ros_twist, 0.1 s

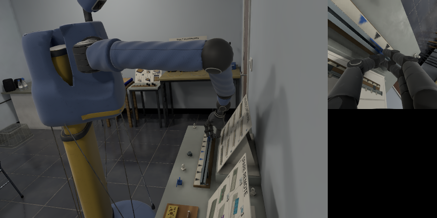R 660 -66 83, -16 42 -89, -33 83 45, 0, tips 0 -5 174, 15 9 178, -15 3 175. Base. Camera 311 -1347 798, 6 93 -37, 99 -10 -10

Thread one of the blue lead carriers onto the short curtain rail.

twist: {linear: {x: -0.050, y: -0.142, z: 0.000}, angular: {x: 0.00, y: 0.00, z: 0.00}}
gripper: {position: 0.000}
thumb: {thumb_x: 0.000, thumb_y: 0.000, thumb_z: 0.000}
index: {index_x: 0.000, index_y: 0.000, index_z: 0.000}
middle: {middle_x: 0.000, middle_y: 0.000, middle_z: 0.000}
cmd_vel: {linear: {x: 0.000, y: 0.000}, angular: {z: 0.00}}
